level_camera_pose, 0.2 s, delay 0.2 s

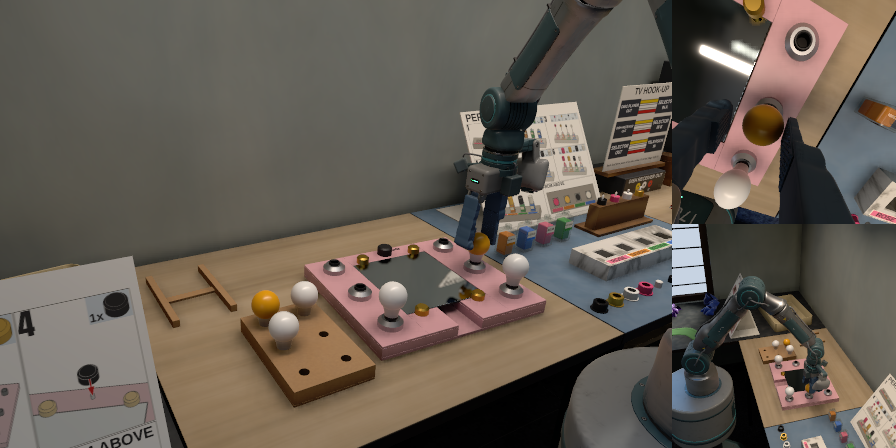R 307 423 954, 0 100 0, 80 0 60, 56. Base. Camera 514, 1 39 92, 100 -4 0
R577606488500600500580500560056 B500500500

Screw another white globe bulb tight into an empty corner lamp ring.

R571589485499600500572501570062
